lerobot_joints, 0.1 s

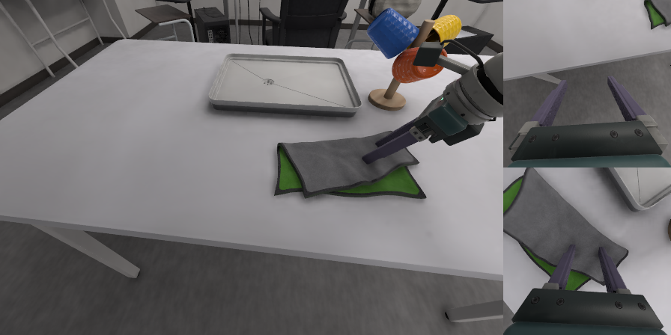R joints -15 92 -47 104 -157 11 63, 233 -410 19, 41 3 -91, 10 -99 1, 45. L joints 19 43 -31 122 -127 75 -4, 347 114 137, 35 -43 -83, -77 -64 1, 80. Torso joints 567. Camera 160 -49 298, 51 -40 -76, -62 -79 0
{"right_j1.pos": -14.7, "right_j2.pos": 91.8, "right_j3.pos": -46.8, "right_j4.pos": 103.8, "right_j5.pos": -157.1, "right_j6.pos": 11.2, "right_j7.pos": 63.3, "right_grip.pos": 56, "left_j1.pos": 19.4, "left_j2.pos": 42.9, "left_j3.pos": -30.8, "left_j4.pos": 121.7, "left_j5.pos": -127.4, "left_j6.pos": 75.4, "left_j7.pos": -4.2, "left_grip.pos": 100, "t1.pos": 566.9}

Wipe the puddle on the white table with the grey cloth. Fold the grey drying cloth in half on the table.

{"right_j1.pos": -12.3, "right_j2.pos": 87.9, "right_j3.pos": -43.4, "right_j4.pos": 101.7, "right_j5.pos": -136.0, "right_j6.pos": 15.0, "right_j7.pos": 40.6, "right_grip.pos": 56, "left_j1.pos": 19.5, "left_j2.pos": 43.1, "left_j3.pos": -30.7, "left_j4.pos": 121.7, "left_j5.pos": -127.3, "left_j6.pos": 75.5, "left_j7.pos": -4.3, "left_grip.pos": 100, "t1.pos": 566.6}
